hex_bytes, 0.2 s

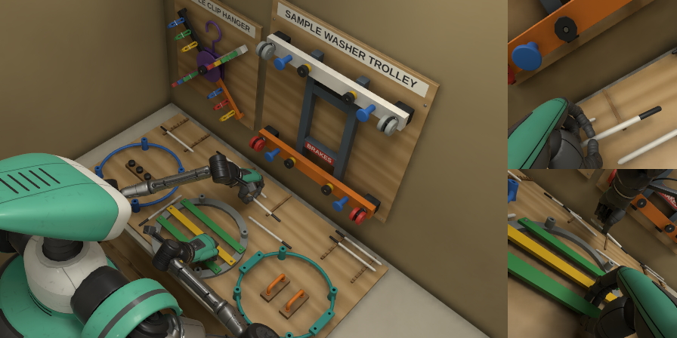R -72 1349 860, 9 99 14, 70 -16 69, 17, tips 15 32 124, 23 64 125, 6 64 125, -10 43 56, -22 42 51. L 70 1320 1054, 11 99 -10, -66 0 -75, 0, tips 18 -37 106, 19 -53 108, 7 -45 63, -10 -43 56, -22 -41 51. Base. Camera 2204, 4 75 67, 100 -6 0

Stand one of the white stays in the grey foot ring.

8008037FC800800800D317E774B83380D87681B80185B81A8008008008008008007FF8277408117A881EFF1800800800800800800800800800800800800800800800800800800
